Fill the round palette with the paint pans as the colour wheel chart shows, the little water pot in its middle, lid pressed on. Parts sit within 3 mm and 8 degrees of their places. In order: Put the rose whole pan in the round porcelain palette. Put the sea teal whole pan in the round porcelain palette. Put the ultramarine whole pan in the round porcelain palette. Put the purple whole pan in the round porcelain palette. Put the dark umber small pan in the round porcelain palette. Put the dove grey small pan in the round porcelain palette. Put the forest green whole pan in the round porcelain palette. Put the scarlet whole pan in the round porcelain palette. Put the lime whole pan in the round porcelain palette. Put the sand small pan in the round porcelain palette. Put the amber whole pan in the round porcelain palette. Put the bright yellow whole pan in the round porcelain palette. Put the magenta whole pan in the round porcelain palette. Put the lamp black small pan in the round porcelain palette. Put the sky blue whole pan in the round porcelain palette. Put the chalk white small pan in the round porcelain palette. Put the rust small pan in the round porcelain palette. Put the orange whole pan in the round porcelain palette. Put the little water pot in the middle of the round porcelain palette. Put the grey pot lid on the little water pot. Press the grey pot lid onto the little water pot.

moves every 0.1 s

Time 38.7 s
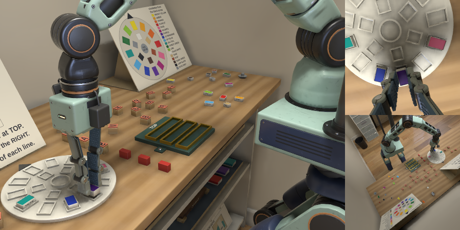C524 R459600393500600499551501586018e521480430

R499506501
R500507501
hold
R500501500
hold
hold
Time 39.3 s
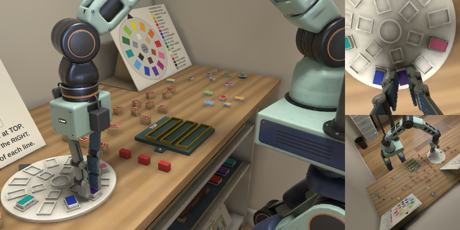C524 R459602393500600499550501587018e520481430

R500501500500500500515
R500501500500500500507
hold
hold
R501493502
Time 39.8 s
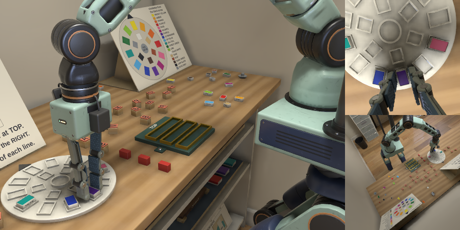C524 R459602393500600499550501587025e520481430

R502481506500501500500
R506476519500501500506
R511481536500502500500
R514489547500502499500
R515494551500502499500
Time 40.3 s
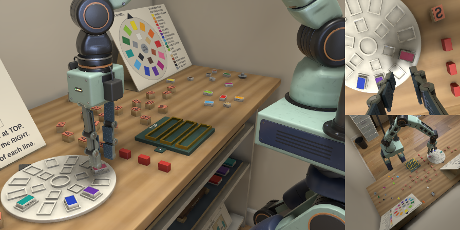C524 R464593410500600499552501585031e528473438

R515498551501502499500
R515500552501503500500
R515500551
R516500551500502499500
R516500551500502499500
